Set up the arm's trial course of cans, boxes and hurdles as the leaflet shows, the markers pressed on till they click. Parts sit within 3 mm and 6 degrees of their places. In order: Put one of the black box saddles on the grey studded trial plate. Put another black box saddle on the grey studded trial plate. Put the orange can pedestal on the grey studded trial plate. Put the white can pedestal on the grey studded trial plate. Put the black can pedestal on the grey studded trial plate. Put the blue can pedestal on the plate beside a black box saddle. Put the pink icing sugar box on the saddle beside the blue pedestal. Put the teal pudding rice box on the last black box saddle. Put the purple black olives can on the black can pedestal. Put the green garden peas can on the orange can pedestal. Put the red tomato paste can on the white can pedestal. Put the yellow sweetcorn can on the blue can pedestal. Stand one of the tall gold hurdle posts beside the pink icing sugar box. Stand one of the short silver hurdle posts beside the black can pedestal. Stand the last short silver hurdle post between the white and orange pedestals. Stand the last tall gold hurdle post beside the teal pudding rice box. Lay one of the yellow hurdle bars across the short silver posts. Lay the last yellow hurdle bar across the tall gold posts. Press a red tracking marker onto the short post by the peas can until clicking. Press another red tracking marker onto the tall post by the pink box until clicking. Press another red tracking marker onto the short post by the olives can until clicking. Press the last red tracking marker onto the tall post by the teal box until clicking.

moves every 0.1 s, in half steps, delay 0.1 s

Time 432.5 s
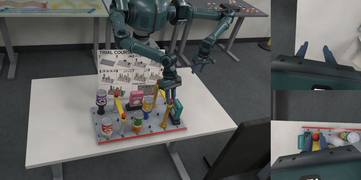C541 R573687446522591466415501448022e504643514 L633703542501600500405500469052e674626600

R498522501
hold
hold
R500518500
R500512500
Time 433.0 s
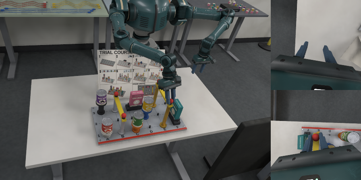C541 R573688446522591465415501448022e504643514 L633703542501600500405500469052e674626600

R500506500
R500504500
R501502502
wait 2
R500502500
R500502500502500499514
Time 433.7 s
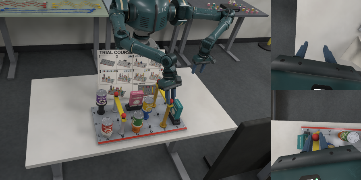C541 R573688446522591466415501448022e504643514 L633703541501600500405500469052e674626600

hold
R500496500500500500500 L500500500500500500538
R500474500
R498452501
R487432505
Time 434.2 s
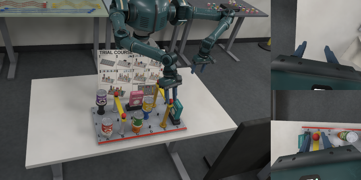C541 R573683446522591466415501448036e504640514 L633703541501600500405500469071e674626600

R471420509500500500540
R451416513500500500540
R438420519500500500540
R437426519500500500540
R443432519502500499534
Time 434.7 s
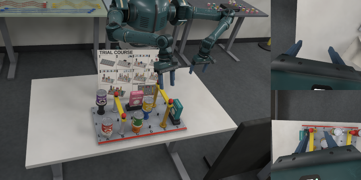C541 R561663450522591465415500448060e494633513 L633703541500600500405500469090e674626600

R455448516
R468464511
R483480505
hold
hold
